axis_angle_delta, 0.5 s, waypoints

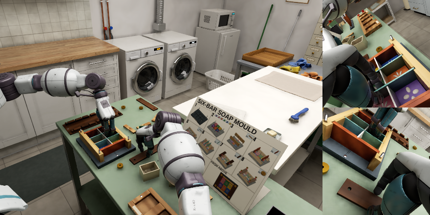R 720 -183 27, 0 0 -100, 26 97 0, 13, tips 22 35 153, 23 82 155, 8 54 93. L 689 33 62, -3 -5 -100, 29 96 -5, 1, tips 21 -47 153, 34 -69 154, 10 -68 155. Base. Camera 116 -647 728, 72 46 -52, 56 -83 4

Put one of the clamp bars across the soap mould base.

right position: 0.0 0.0 -0.2; rotation: 0.37 -0.93 -0.02 0.2; gripper: 0.0; thumb: 0.0 1.0 0.0; index: 0.1 -0.7 0.0; middle: 0.0 0.0 0.0
left position: 2.2 1.4 3.4; rotation: 0.12 0.00 0.99 6.9; gripper: 1.4; thumb: 0.0 0.6 0.0; index: 0.0 -0.5 0.0; middle: 0.0 -0.7 0.0
